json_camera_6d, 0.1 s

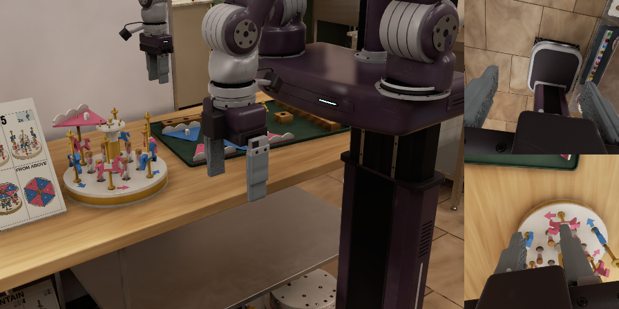R -209 -219 1532, 1 92 39, 67 28 -69, 40. L 5 37 817, 3 92 40, -58 -31 75, 94. Base. Camera 1466, -2 -92 -40
{"right": {"position": [-0.209, -0.219, 1.532], "rotation": [0.743, -0.273, 0.611, 0.669, 0.283, -0.688], "gripper": 0.040}, "left": {"position": [0.005, 0.037, 0.817], "rotation": [-0.814, 0.250, -0.524, -0.581, -0.311, 0.752], "gripper": 0.094}, "base": [0.000, 0.000, 0.000]}

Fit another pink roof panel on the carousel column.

{"right": {"position": [-0.149, -0.202, 1.577], "rotation": [0.682, -0.297, 0.668, 0.731, 0.256, -0.633], "gripper": 0.040}, "left": {"position": [0.005, 0.036, 0.818], "rotation": [-0.814, 0.249, -0.525, -0.580, -0.311, 0.753], "gripper": 0.094}, "base": [0.000, 0.000, 0.000]}
